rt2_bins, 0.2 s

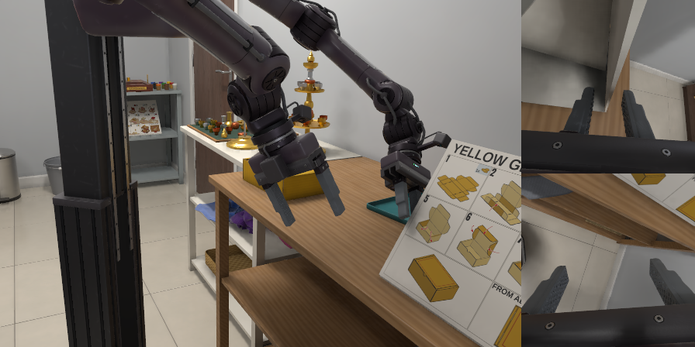R 384 -172 181, 47 2 -88, 82 -38 42, 90. L 556 28 117, 11 -74 -66, -68 -54 49, 30. Base. Camera 466 -887 456, -22 93 -28, 97 23 2

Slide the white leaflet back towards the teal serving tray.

0 128 128 128 128 128 128 46 128 120 120 128 128 128 185 128 128 128
